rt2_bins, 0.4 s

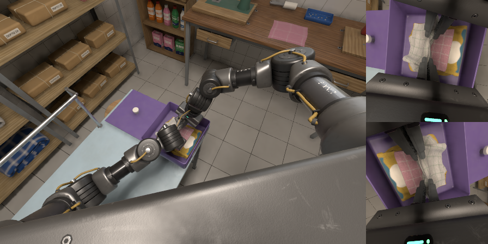R 498 -89 101, 8 33 -94, 69 66 30, 9. L 447 -39 101, 45 -8 -89, -70 -65 -30, 3. Base. Head -12 60. Camera 116 -14 797, 49 -10 -87, -21 -98 0

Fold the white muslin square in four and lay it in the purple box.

0 114 115 113 124 131 128 243 115 115 113 128 133 130 244 128 128 128 128 128
